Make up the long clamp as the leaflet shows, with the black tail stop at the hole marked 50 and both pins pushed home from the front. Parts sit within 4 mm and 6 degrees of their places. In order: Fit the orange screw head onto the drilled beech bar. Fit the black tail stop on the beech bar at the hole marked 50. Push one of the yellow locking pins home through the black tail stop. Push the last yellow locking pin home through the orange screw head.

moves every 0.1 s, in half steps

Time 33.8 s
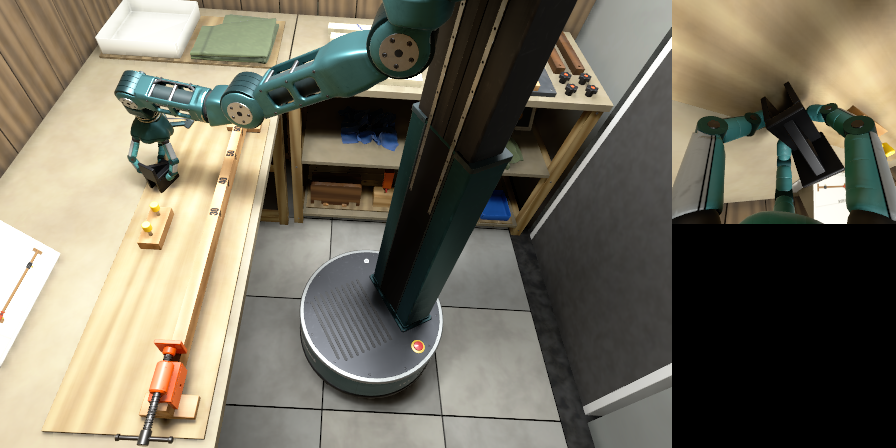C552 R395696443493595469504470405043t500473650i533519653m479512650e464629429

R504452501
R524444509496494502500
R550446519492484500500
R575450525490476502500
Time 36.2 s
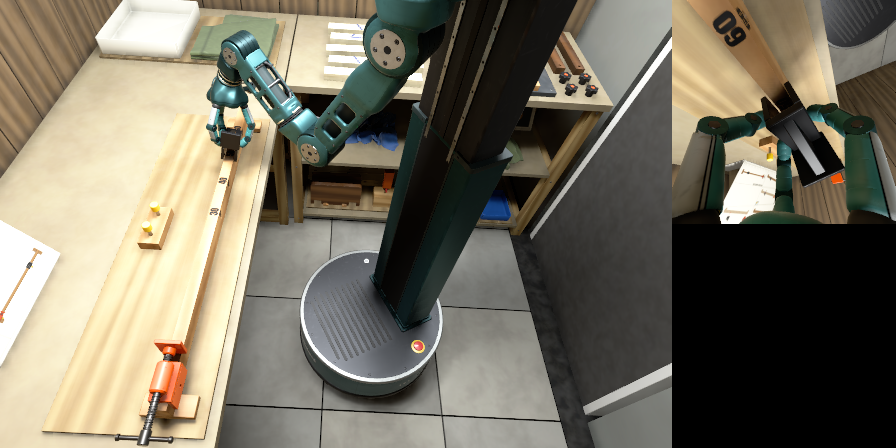C552 R440680456489592463552474419043t500474650i534519653m479512649e502659433

R499508501
R497504500
R497502500
R494500500
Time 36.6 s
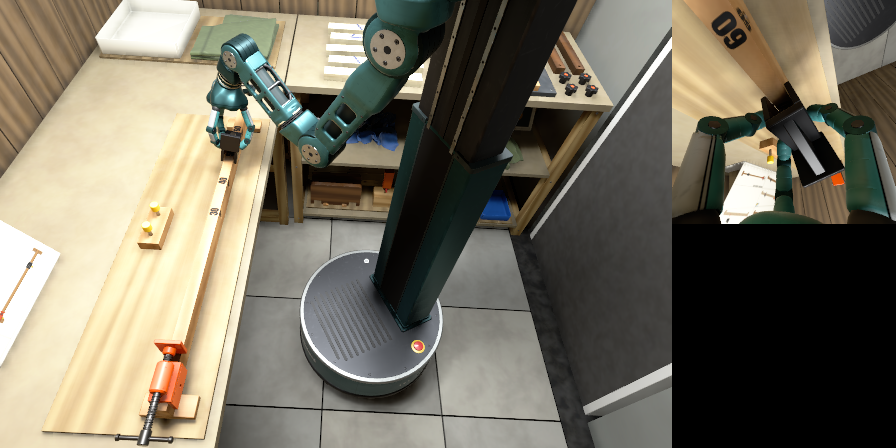C552 R440681456489592463552474419043t500474650i534519653m479512649e502659433

R494498500
R494500500501502496500
R494504500501500493500m510494495
R494508500499500489500
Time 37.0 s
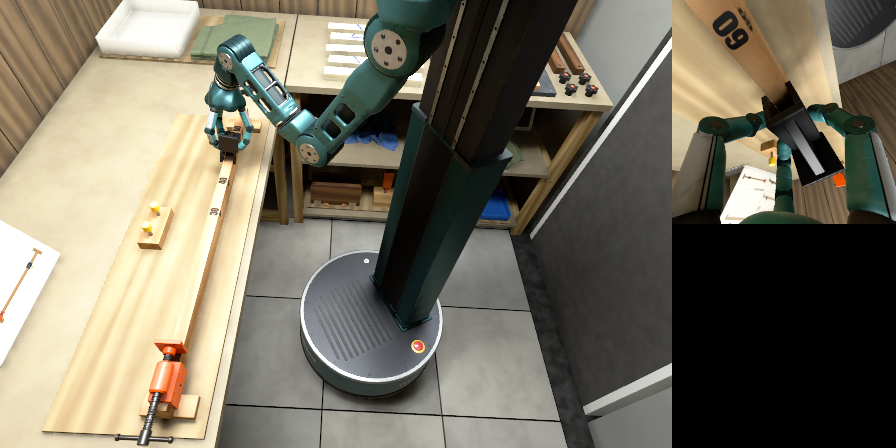C552 R439682456491593463551473418042t500475650i534520653m480512649e500659433

R494508500499500486500
R494508500498500485500
R494506500499500486500
R497508500499500489500
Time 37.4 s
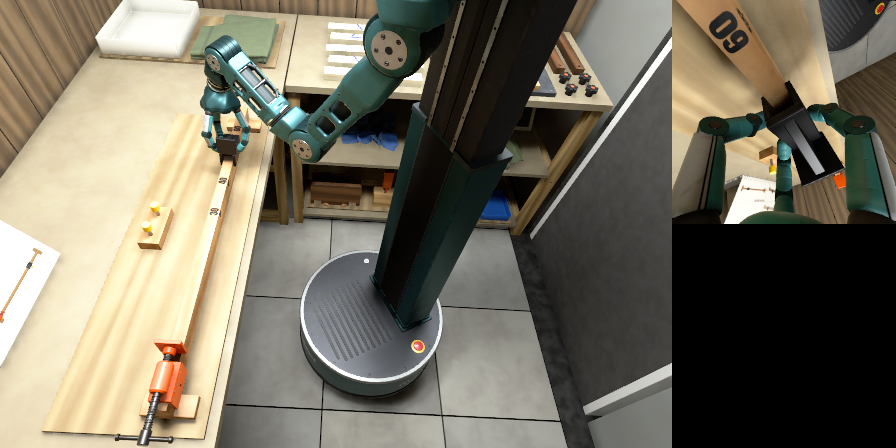C552 R438685456501593463548467419042t500475650i534520653m480512649e496656434

R497508500500500492500
R497510500500498494500
R499508501500500494500
R499508501
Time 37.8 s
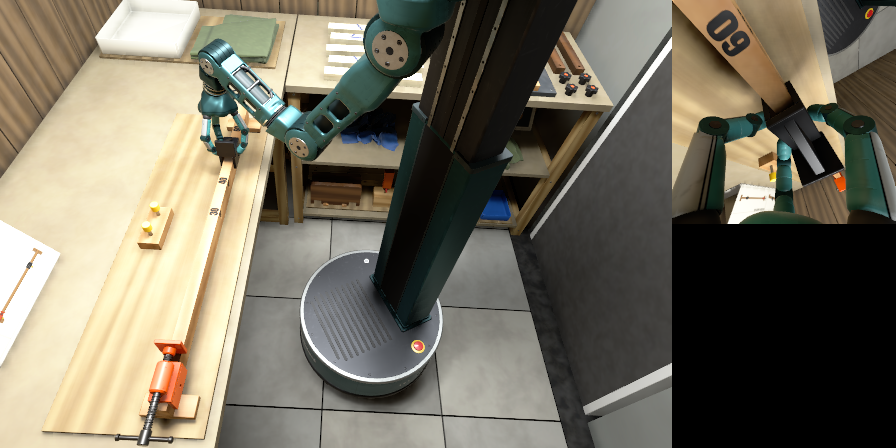C552 R438687456506593463546464419042t500475650i534520653m480512649e494655434

R500508500500500497500
R500510500
R500508500500500497500
R500508500
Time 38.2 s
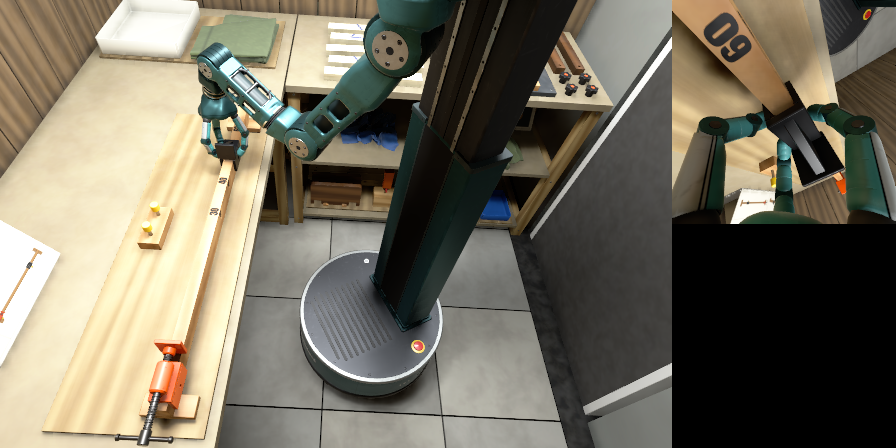C552 R437690456508592463545463419042t500475650i534520653m480512649e494655434

R500508500
R500508500
R500506500
hold
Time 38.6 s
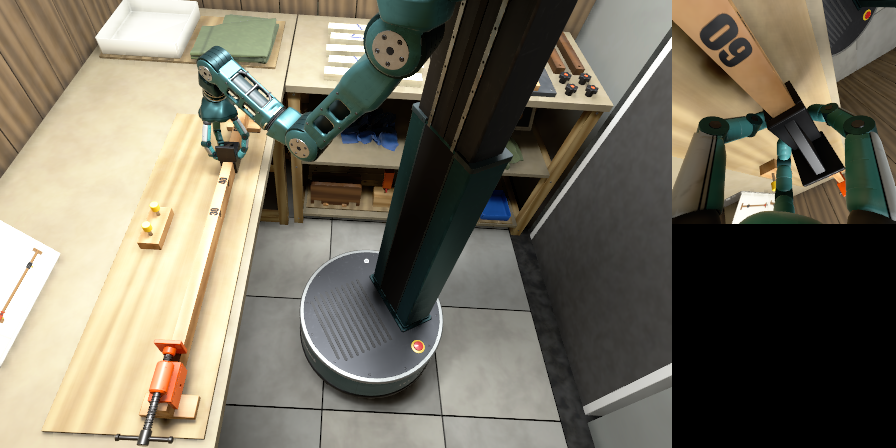C552 R437692456508592463545463419042t500475649i534520653m480512649e495656434

hold
R499498501
hold
hold
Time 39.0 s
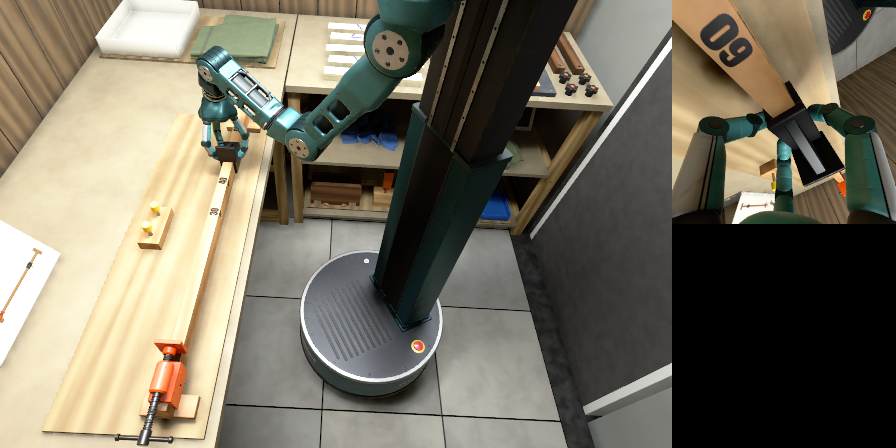C552 R437692456508592463545463419042t500476649i534520653m480512649e495656434

hold
R500498500
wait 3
R500500500
Rt500502499i478487492m506497497
Rt500491502i491495497m494504501
Rt500480503i504502499m482510503
Rt500479503i507504499m480512503
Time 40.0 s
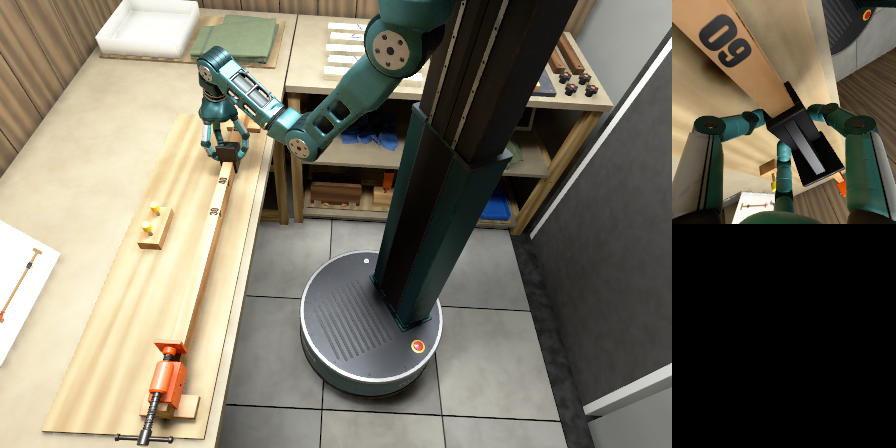C552 R438692456508592463545463419053t500466651i535520653m475515650e495656434

Rt500485501i508504499m480511502
Rt500494500i505503500m491505501
Rt500499500i501501500m498501500
hold
hold
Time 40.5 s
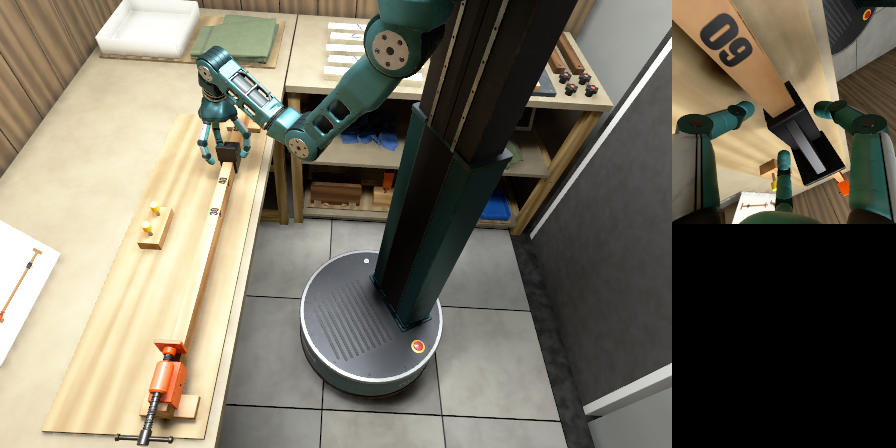C552 R437692456508592462545463419079t500452653i541524652m458524652e494656434

hold
R500490500
R501476499
R500456500
R500440500501500501500
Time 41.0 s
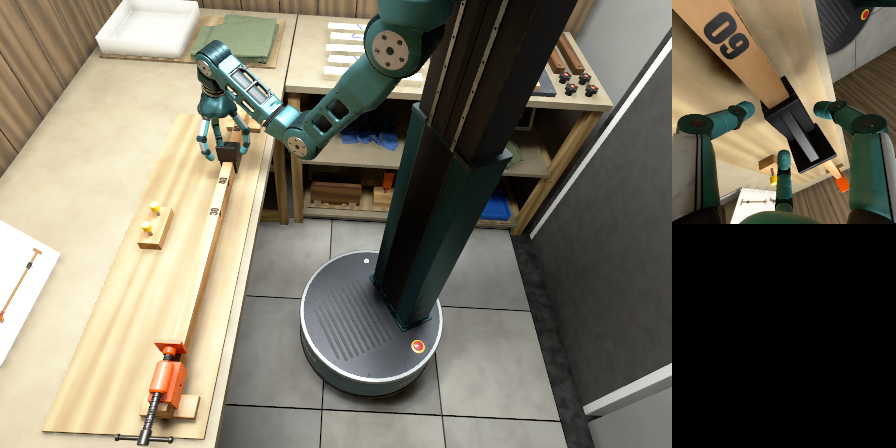C552 R437687456508592463545463419079t500453653i541524652m458524652e493655434

R501428499506498508500
R498424496512496516500
R479436481515496519500
R459456462515496516500
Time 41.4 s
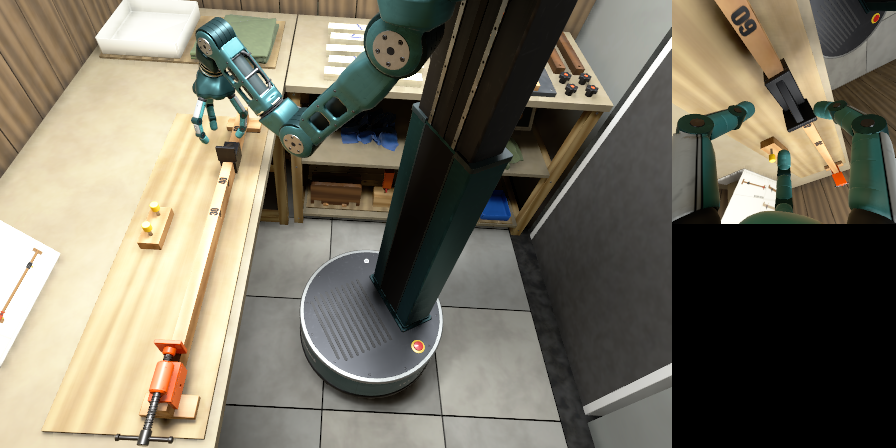C552 R436672455499595470550474417079t500453653i541524652m458524652e491653434

R445476442513496509500
R439490428511498502500
R435502417510500495500
R436512410508502494500
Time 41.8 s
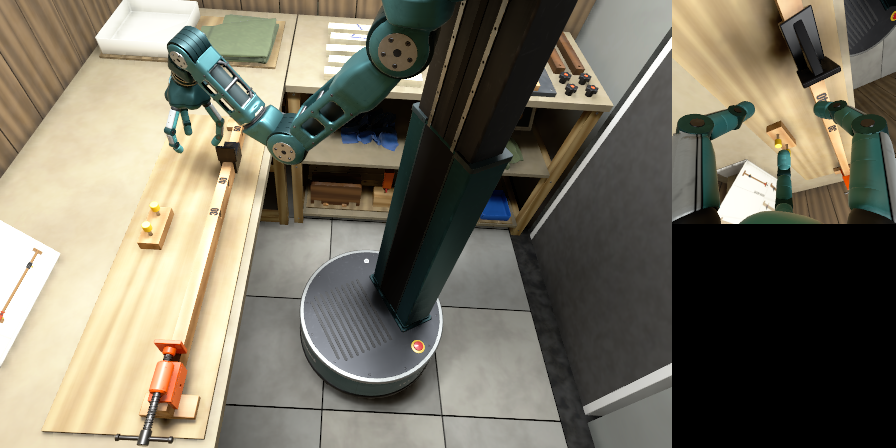C552 R423669440497598479552483416079t500453653i541524652m458524652e484651425

R437520405508502494500
R440526405508502491500
R443528408507502493500
R451528415507504493500
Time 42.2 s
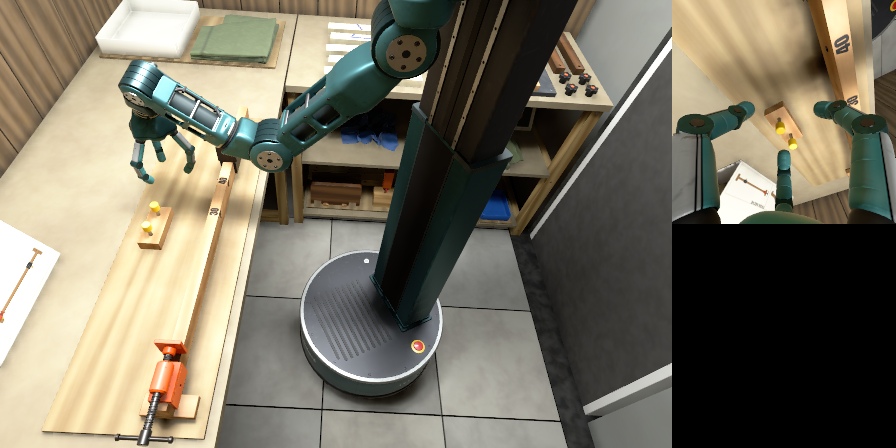C552 R410674420503599484549485414079t500453653i541524652m458524652e476645413

R458526427505504494500
R467520441504502496500
R481514467
hold
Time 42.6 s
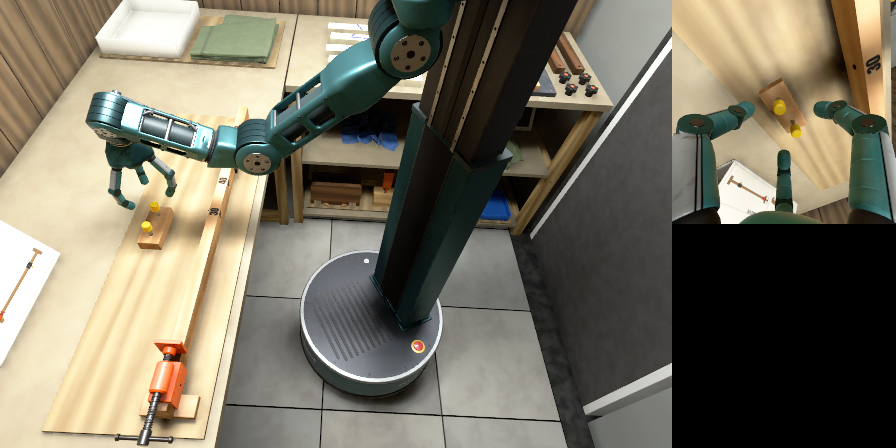C552 R403679408507599488547486413079t500453653i541524652m458524652e470640406

hold
R501500501
hold
hold
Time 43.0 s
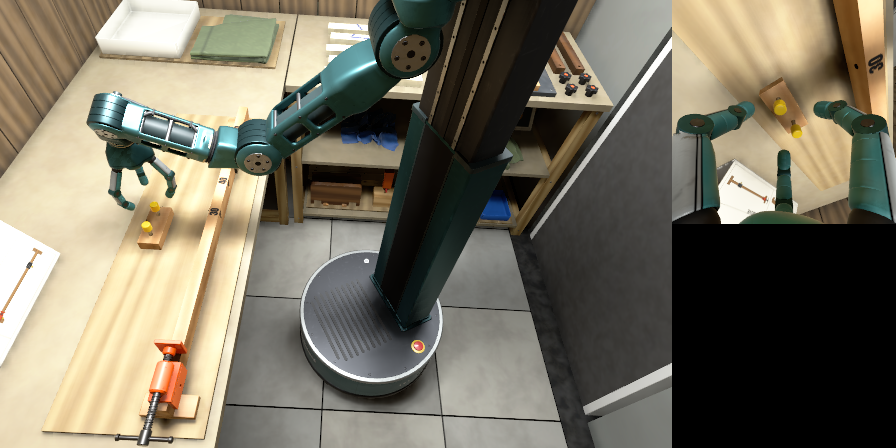C552 R403679408506599488547486413079t500453653i541524652m458524652e471640406

R501510501t500503500i498499500m502499500
R502522504t500505500i496498500m504498500
R502530504t500505500i496498500m504498500
R501532501t500505500i496497500m504498500
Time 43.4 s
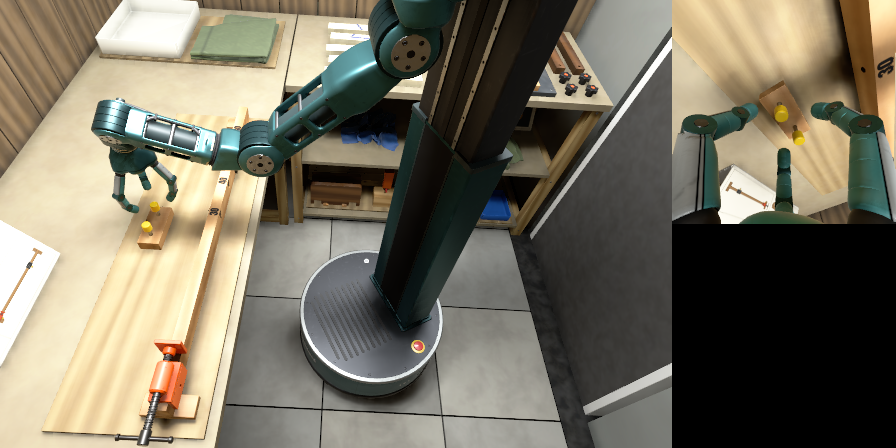C552 R404684409506599488547486413071t500457653i538522652m462522652e472641406

R500532500t500505500i496497500m504498500
R499528499499500501500t500505500i496497500m504498500
R500522500t500505500i496497500m504498500
R500516500t500506500i496497500m504497500
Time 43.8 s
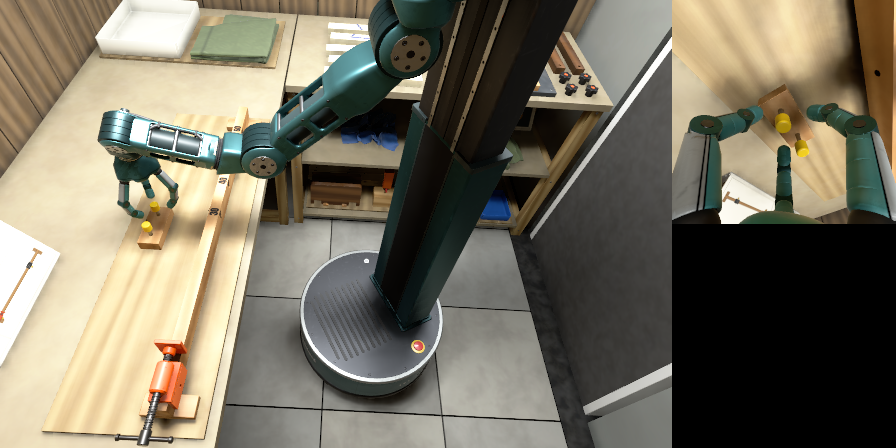C552 R404689409506599487547486413059t500464653i533519653m466520652e473643407

R500510500t500505500i496497500m504497500
Rt500505500i496497500m504497500
Rt500505500i496497500m504497500
Rt500505500i496497500m504498500
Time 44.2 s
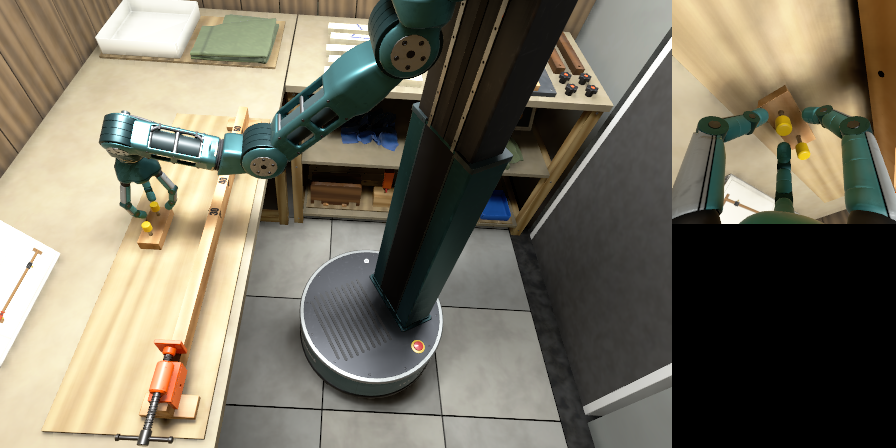C552 R404690409506599487547486413047t500471653i528516653m471517652e473643407

Rt500505500i496497500m504498500
Rt500505500i496497500m504498500
Rt500505500i496497500m504498500
Rt500505500i496497500m504498500
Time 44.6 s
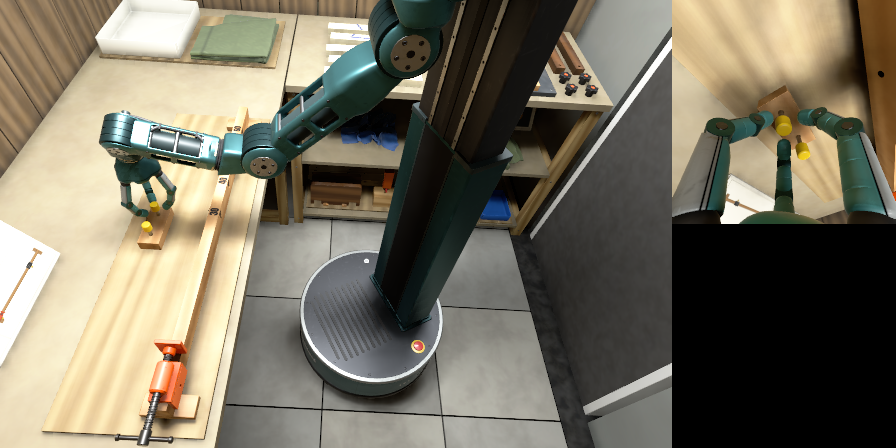C552 R404690409506599487547486413035t500477653i523513653m476514652e473643407

Rt500505500i496497500m504498500
Rt500505500i496497500m504498500
Rt500505500i495497500m504497500
Rt500505500i495497500m504497500
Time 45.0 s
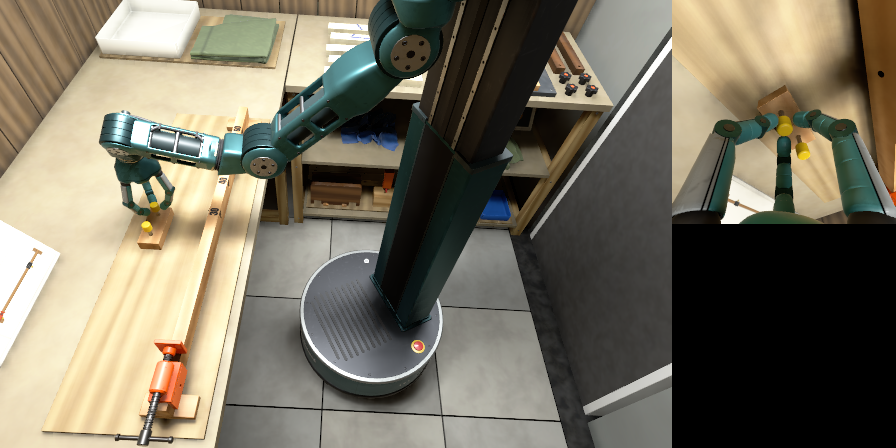C552 R404690409506599487547486413023t500484653i518510653m480511653e473643407

Rt500505500i495497500m504497500
Rt500505500i495497500m504497500
Rt500500499i498499500m505497500
Rt500500499i500500499m505497500
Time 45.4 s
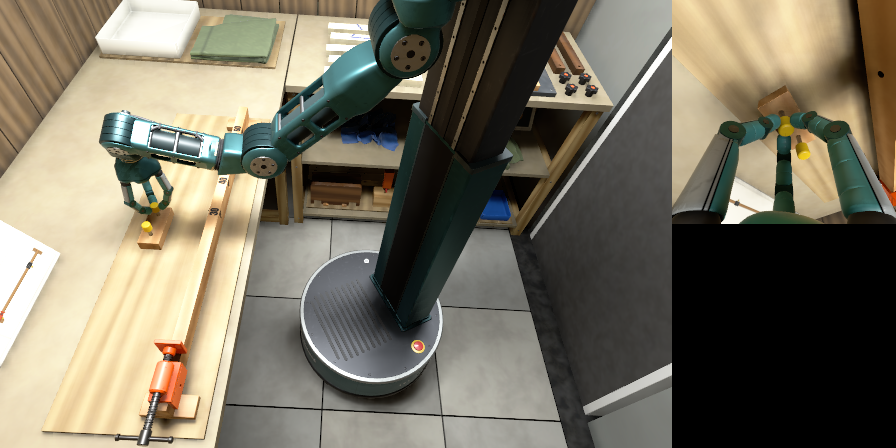C552 R404690409506599487547486413017t500486653i515509653m484509653e473643407

Rt500510496i488493494m510494495
Rt500517492i480488488m517490489
Rt500518491i478487486m519489487
hold
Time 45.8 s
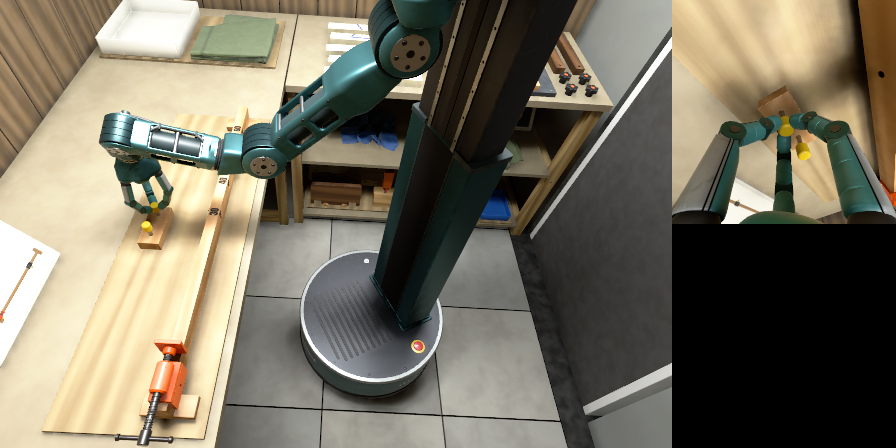C552 R404690409506599487547486413013t500488652i514508653m486508652e473643407

R501498499
R501492499
R501482499
R500474500
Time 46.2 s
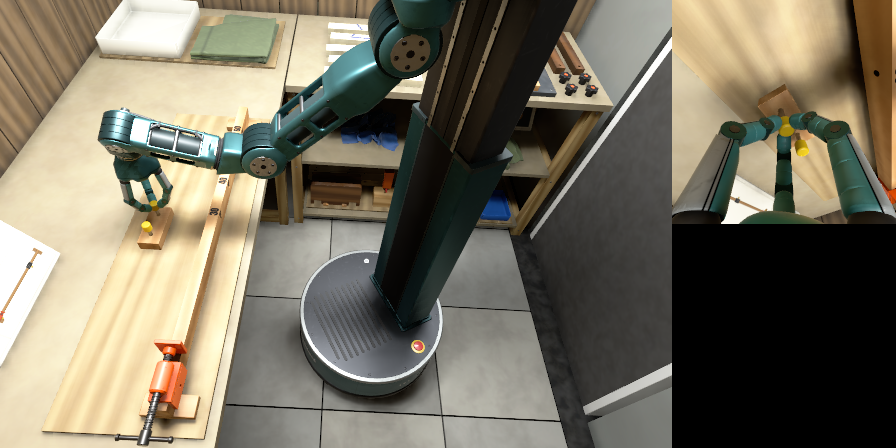C552 R404688409506599487547486413013t500488652i514508652m486508652e473643407

R500466500
R500456500
R500450500497502500500
R500456508484510499500
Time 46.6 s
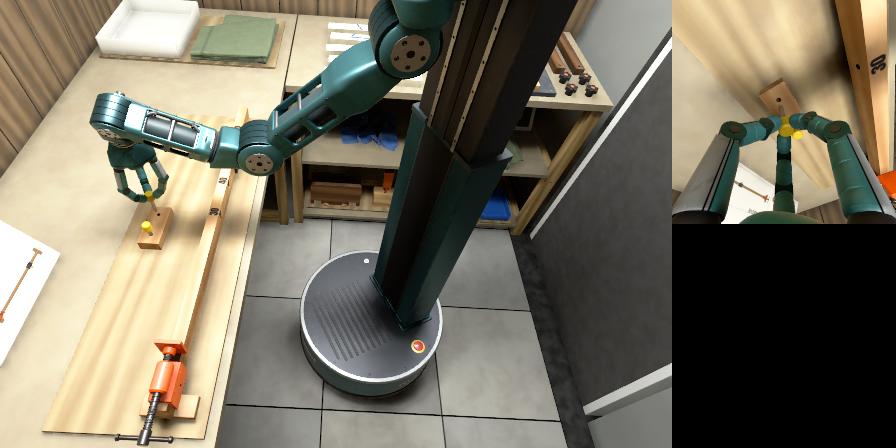C552 R404678408505599485546484413013t500488652i514508652m486508652e471641406

R501464520470520500500
R501472528459528501500i478486486m520489487
R501478531450532501500i478486486
R504484534445536501500t500516492i479487487m519490488
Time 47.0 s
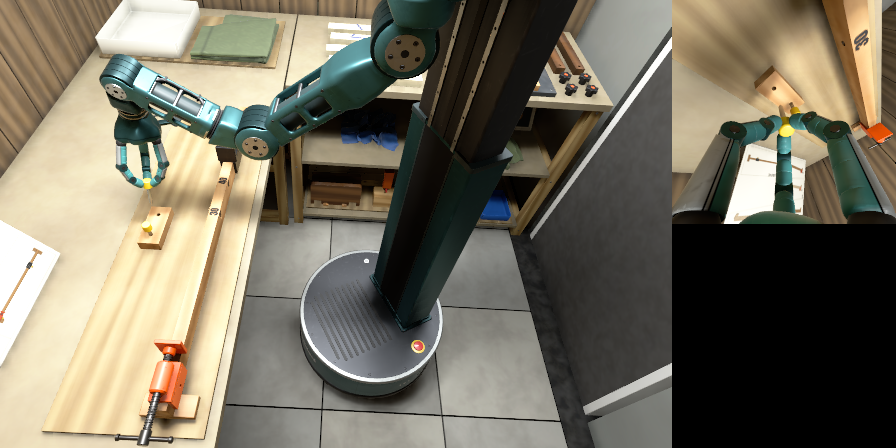C552 R404673413498589454528457414013t500488652i514508652m486508652e470640417

R506486535442540501500t500517491i478486486m520489487
R509486538439540501500t500516492i480487487m519490488
R512486538438542500500i480487487
R515486538439542499500t500517491i478486486m520489487
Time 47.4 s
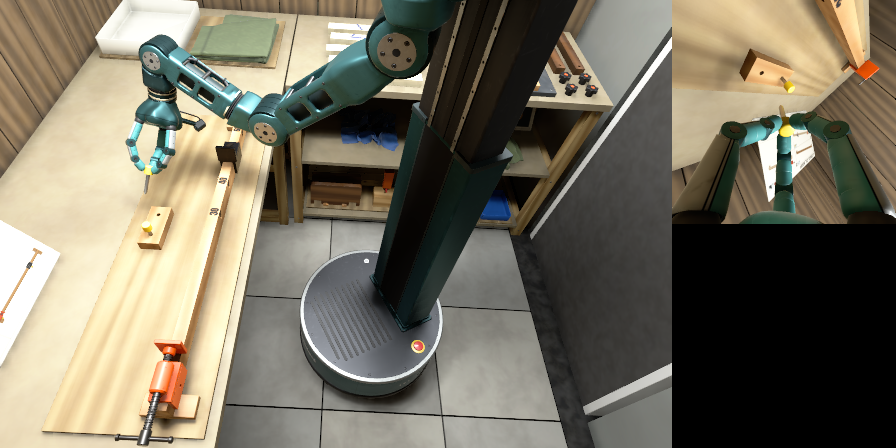C552 R405669420478561424505423437013t500488652i514508652m486508652e476643431

R519484536438542497500t500516492i480487487m519490488
R523482534436542496500i480487487m519490488
R526480534437544494500t500518490i477485485m521488486
R530478535437542492500t500520488i475484482m524487483
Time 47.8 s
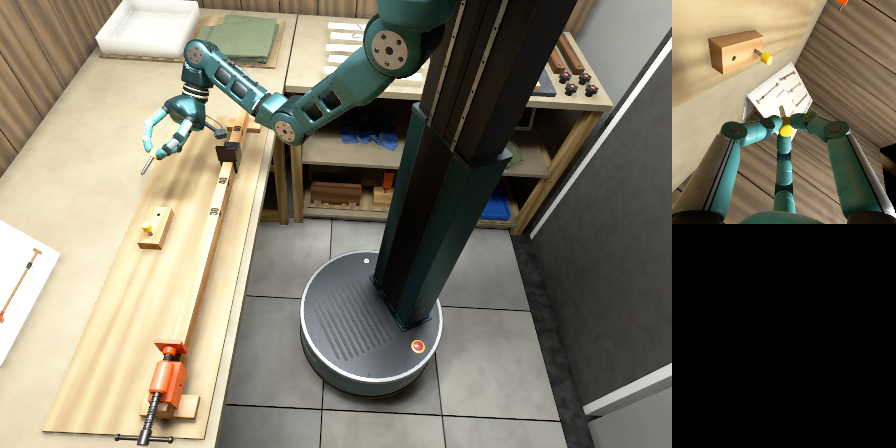C552 R409664428453525415487403479013t500488652i514508652m486508652e487649439

R534478534437540489500t500522487i472483480m526486481
R537476531439538487500i472483480m526486481
R540476531437538486500t501519489i475484482m524487484
R545478530436536485500t501521487i472483480m526486482
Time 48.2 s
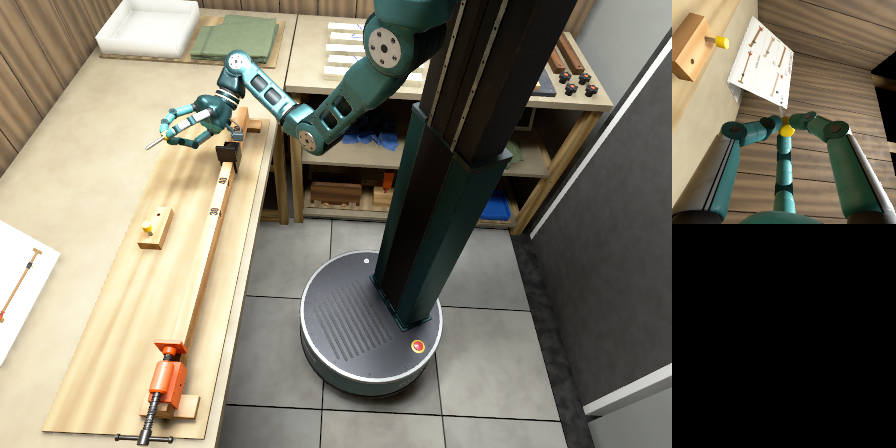C552 R417658435430494429479407529013t500489652i514508652m486508652e501657440

R550482532435532482500i472482480m526486482
R554488530434528481500t501521487i472482480m526486482
R557494527432526479500i473482480m526486482
R559502527431522478500i473482480m526486482
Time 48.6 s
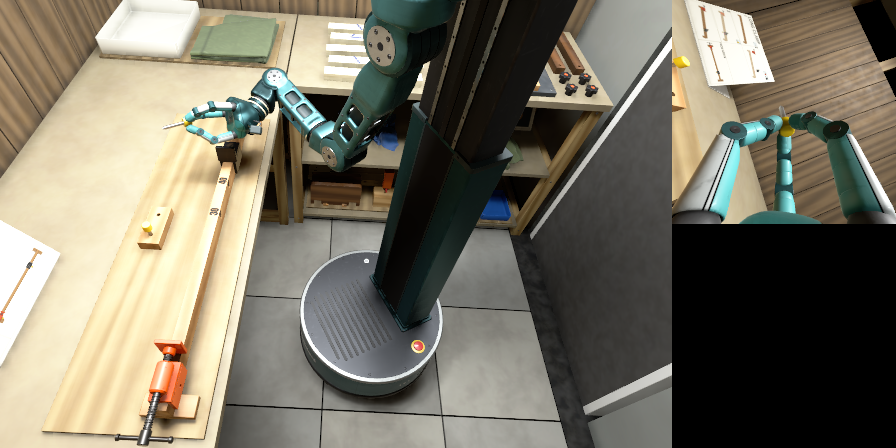C552 R428655442415477453477436573012t500489652i514508652m486508652e515663433

R562508527431520478500i473482480m526486482
R565516524431518478500i473482480m526486482
R566520522430516479500i473482480m526486482
R565528518430512479500i473482480m526486482
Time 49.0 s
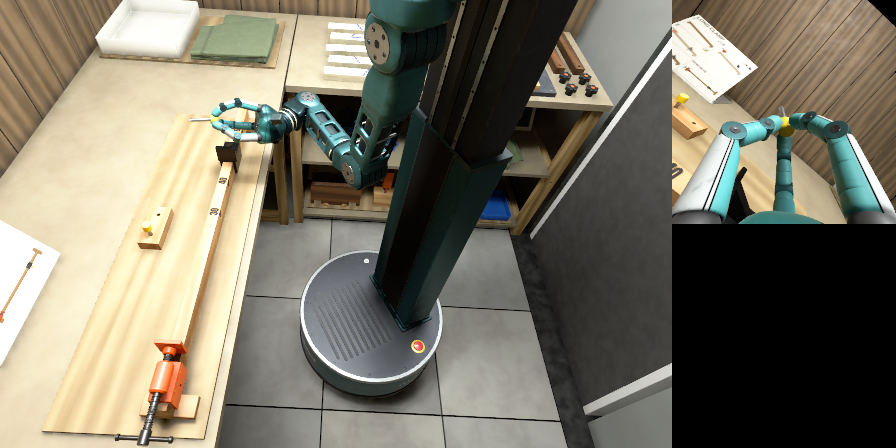C552 R442659448406474478482484597012t500489652i514508652m486508652e527667423

R563536517428510478500i473482480m526486482
R562542515427510479500t501521488i473482480m526486482
R560544511427510479500t501521488i473482480m526486482
R557548509425508481500t501521487i473482479m526486481
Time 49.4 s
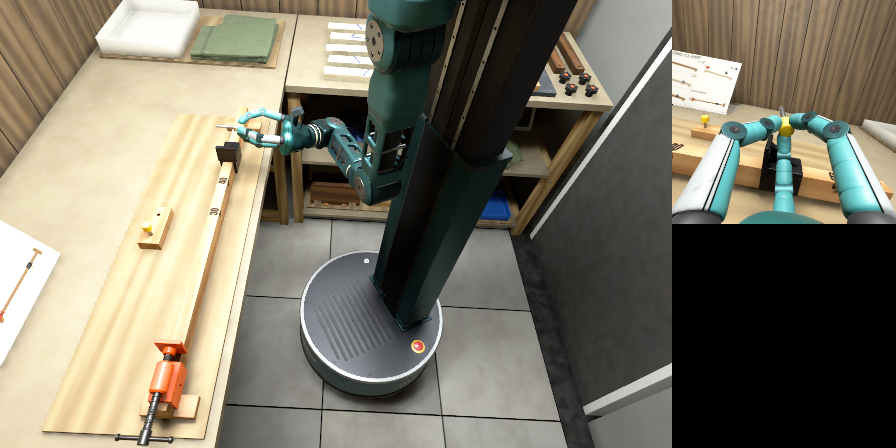C552 R455668452401483497490539591012t500489652i514508652m486508652e534668412

R556552507425506481500t501521487i473482479m526486481
R550554508427506482500t501521488i473482480m526486482
R546554506427506482500t501521488i473482480m526486482
R537554504430504485500t501521488i473482480m526486482
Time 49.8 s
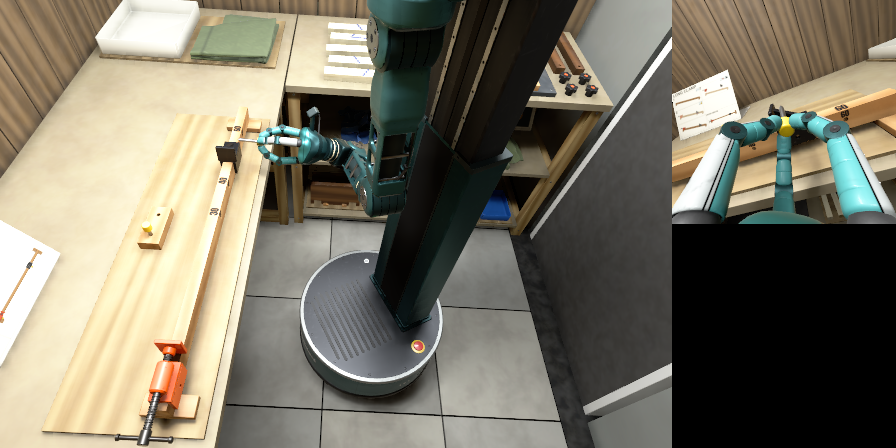C552 R466679453400497506502582558012t500489652i514508652m486508652e536668402

R528554501431504483500t501521488i473482480m526486482
R516554501434502483500t501521487i473482479m526487481
R501550501440502486500t501519489i475483482m524488484
R490544502448500488500t501517491i478485485m521490487
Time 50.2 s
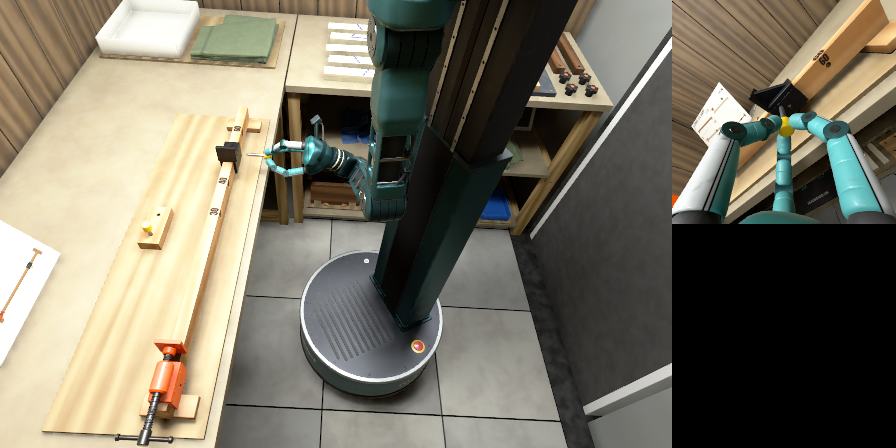C552 R468691454401511505512598515013t500489652i514508652m486508652e536667398

R485538502458500489500t501516491i479485486m520490487
R486522501477500493500t501515492i480486487m519491488
R492508500t501515492i480486487m520491488
R497500500499500499500t501515492i480486487m520491488
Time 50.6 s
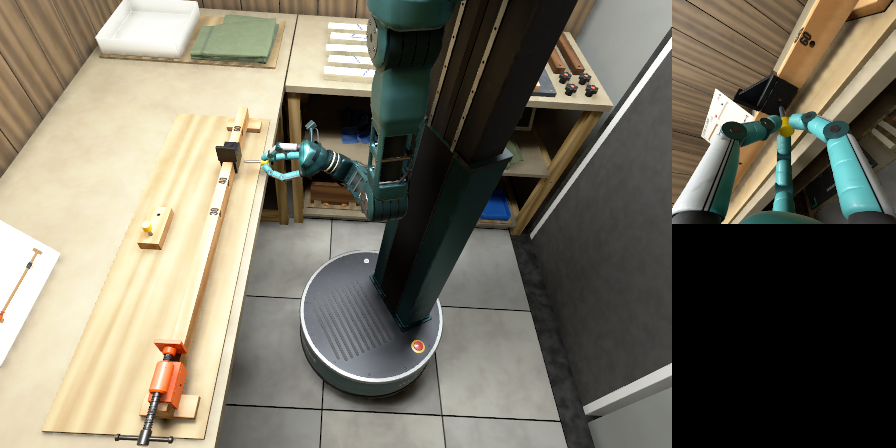C552 R465695454401516503516599500013t500488652i514508652m486508652e537667398

Rt501515492i480486487m520491488
Rt501515492i480486487m520491488
Rt501515492i480486487m520491488
Rt501515492i480486487m520491488
R496498502500504503500t501515492i480486487m520491489
R490498502500506506500t501515492i480486487m520491489
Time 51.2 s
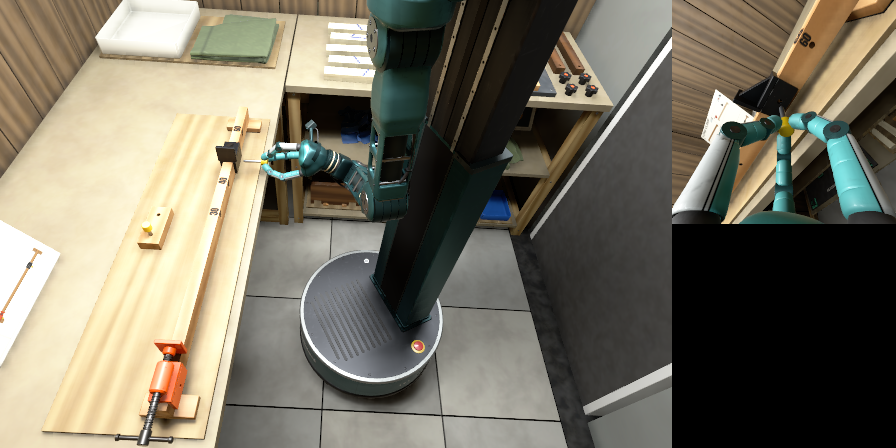C552 R465695454401515504515599499013t500488652i514508652m486508652e537667398

R489500501500506506500t501515492i480486487m520491489
R489500501t501515492i480486487m520491488
R489500501t501515492i480486487m520491488
R489500501t501515492i480486487m520491488
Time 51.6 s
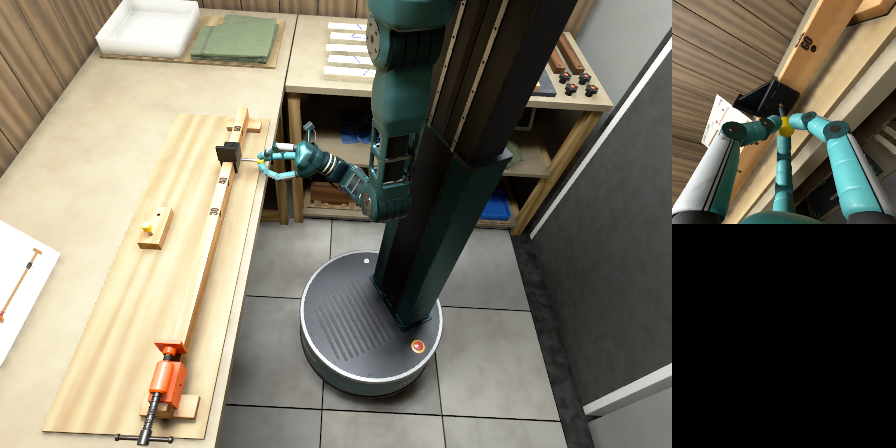C552 R463695454401513507513599499013t500488652i514508652m486508652e538667399

R489500501t501515492i480486487m520491489
R489500501t501515492i480485487m520491489
R490500499t501515492i480485487m520491489
R490500499t501515492i480485486m520491488
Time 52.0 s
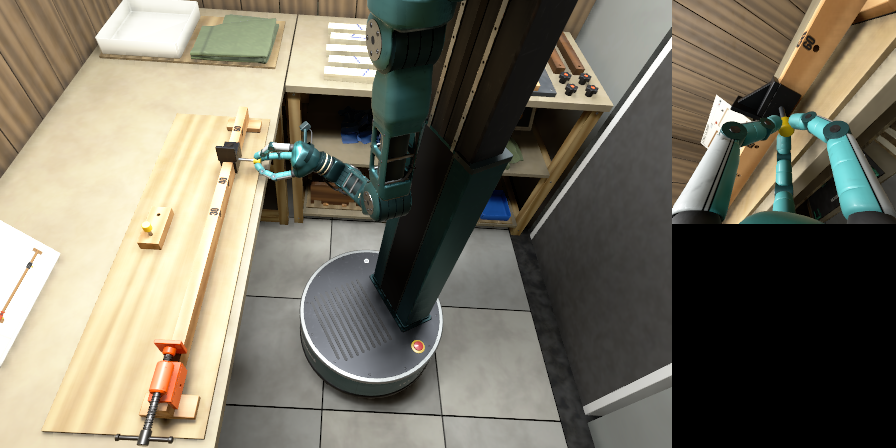C552 R460695454401513507513599499013t500488652i514508653m486508652e538667400

R489500501t501515492i480485486m520491488
R489500501t501515492i480485486m520491488
R489500501t501515492i480485486m520491488
R489500501t501515492i480485486m520492488
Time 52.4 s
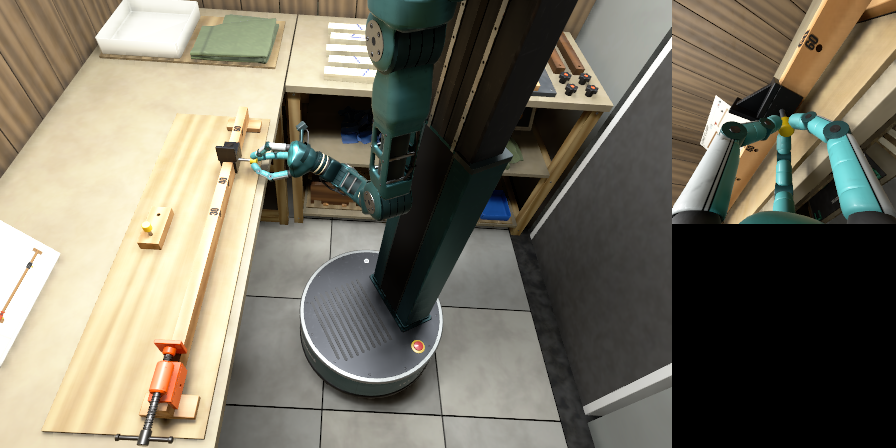C552 R458695454401513507513599499013t500488652i514508652m486508652e539667401

R489500501t501515492i480485486m520492489
R489500501t501515492i480485486m520492489
R489500501t501515492i480485486m520492489
R489500501t501515492i480485486m520492489
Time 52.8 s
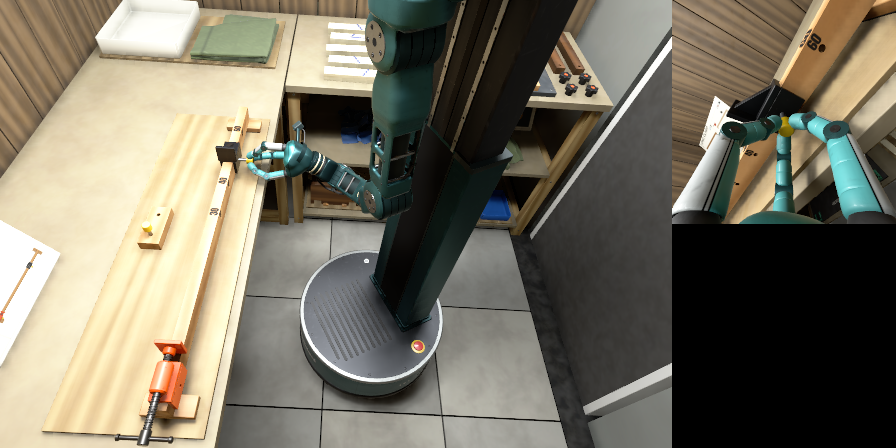C552 R455695454401513507513599499013t500488652i514508652m486508652e539667402

R489500501t501515492i480485486m520492489
R489500501t501515492i480485486m519492489
R489500501t501515492i479485486m519492489
R489500501t501515492i479485486m519492489
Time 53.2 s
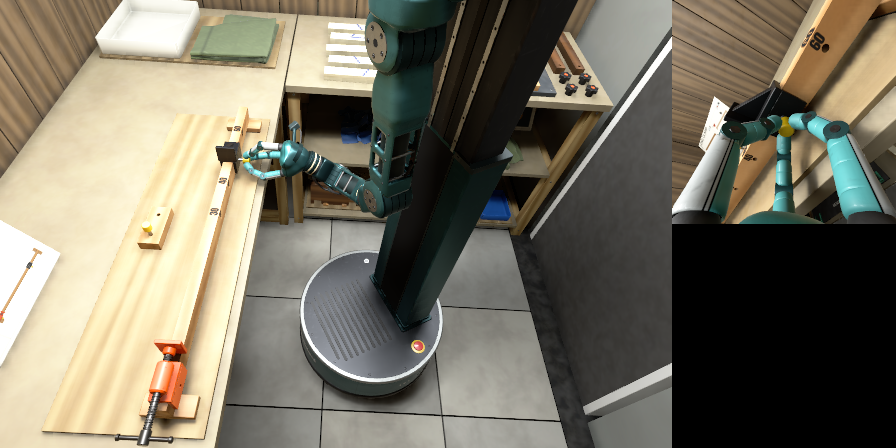C552 R453695455401513507513599499013t500488652i514508652m486508652e539668403

R487500499t501515492i479485486m519492489
R489500501t501515492i479485486m519492489
R489500501t501515492i479485486m519492489
Rt501515492i479485486m519492489
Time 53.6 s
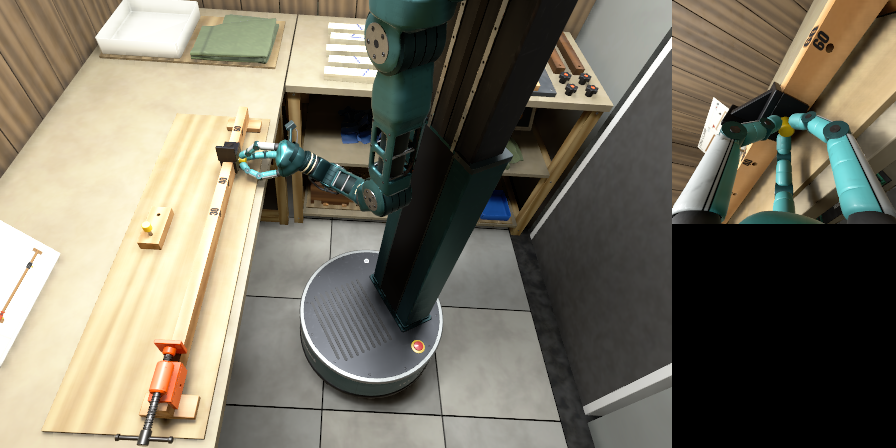C552 R450695455401513507513599499013t500488652i514508652m486508652e539668404

Rt501515492i479485486m519492489
Rt501515492i479485486m519492489
Rt501515492i479485486m519492489
Rt501512494i483488489m516494492
Rt500505498i493495497m506497498
Rt500499500i501500500m499500500
Rt500499500
Rt500498499i501501499m499501499
Ri501501499m498501499
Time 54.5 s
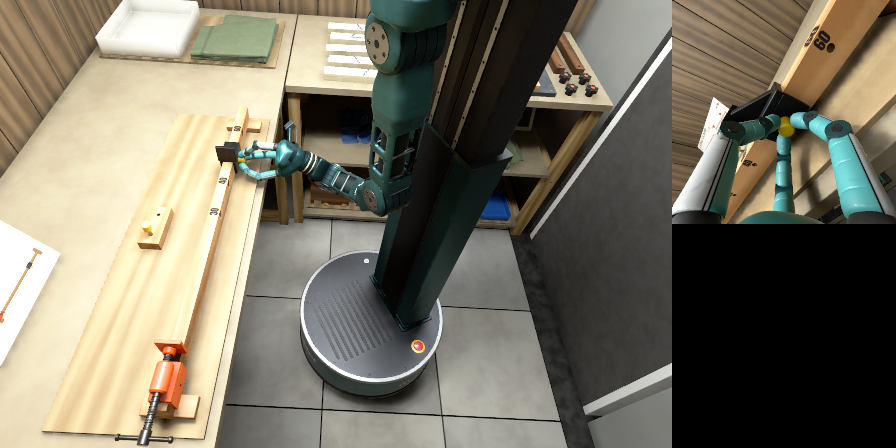C552 R450695455401513507513599499017t500486653i516509653m484509652e539668404

Rt500494500i504502500m496503500
Rt500487500i507504500m492504501
Rt500486500i505503500m494503501
Rt500488501m498501501
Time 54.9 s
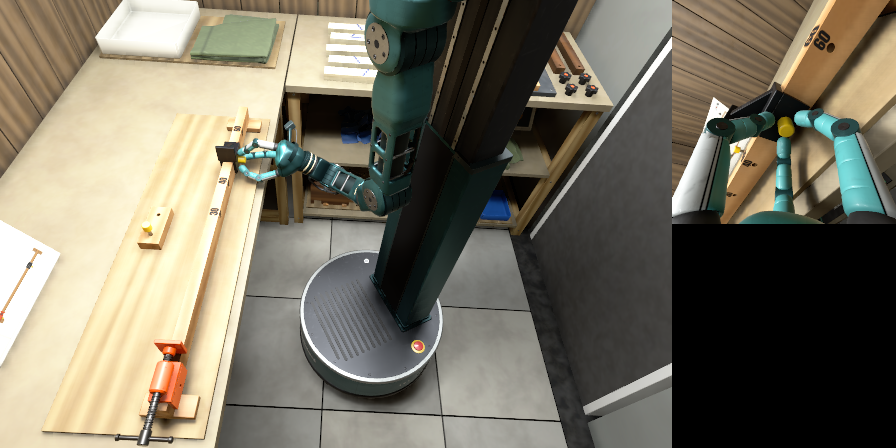C552 R450695455401513507513599499033t500476651i521512652m477513652e539668405

Rm501499500
hold
hold
R508498500t500489501i506504500m494504500
R520496499t500486501i508504500m492505500
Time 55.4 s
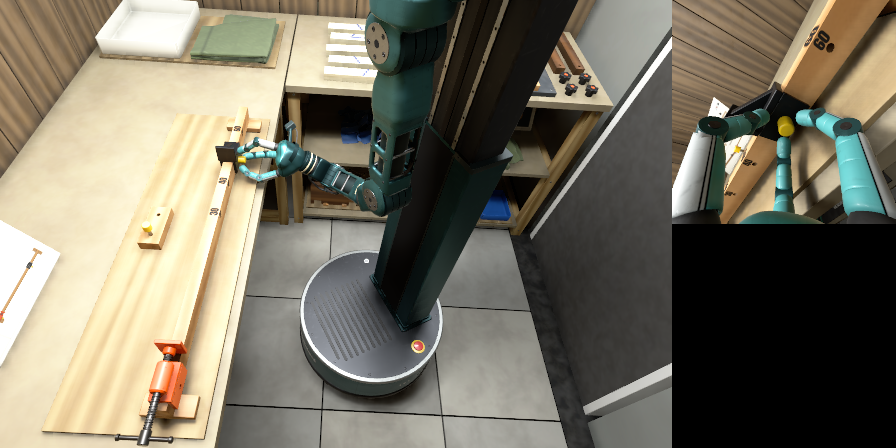C552 R451695455401513507513599499040t500469652i523513652m477513653e539668404

R534490498t500494500
R542482495501500499500t500502500
R533472476505492488500
R516464450507480477500t500503500
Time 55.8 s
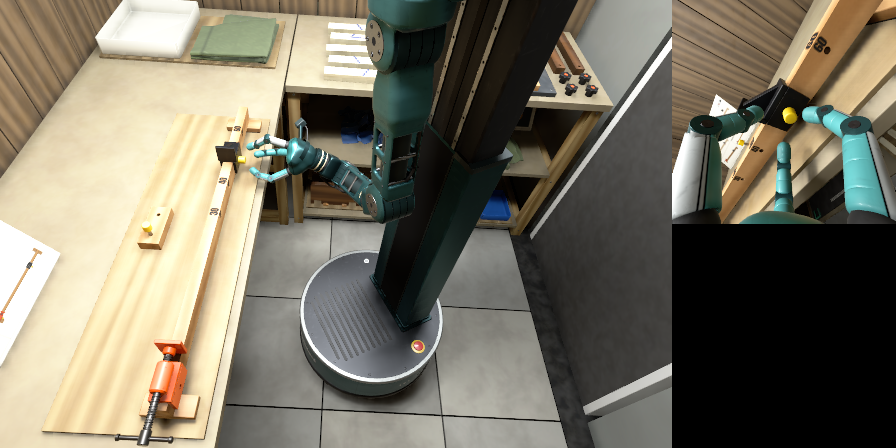C552 R458691452401516505516599501053t500464653i529517652m470517653e540667397

R498458431513470465500
R484458423515464460500
R469460418516460455500
R456462414518458454500
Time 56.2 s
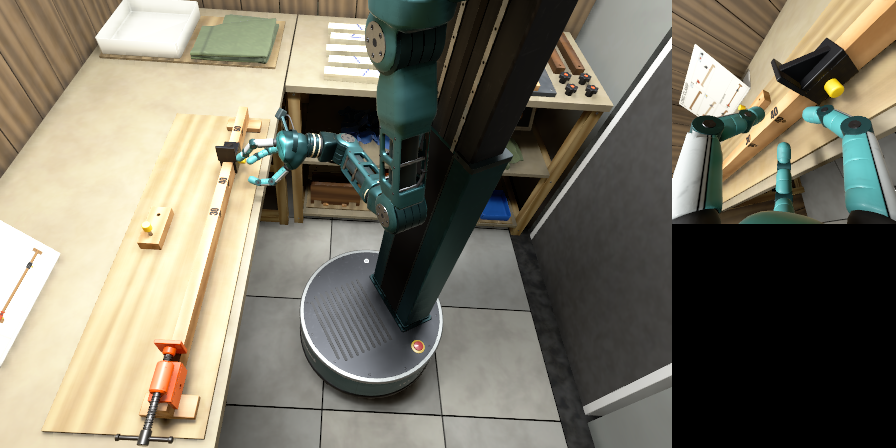C552 R456684436412545484542589518052t500465652i530517652m470517653e546665391

R438466417520456454500
R422472419520454454500
R404478421520452454500
R390486422522454452500
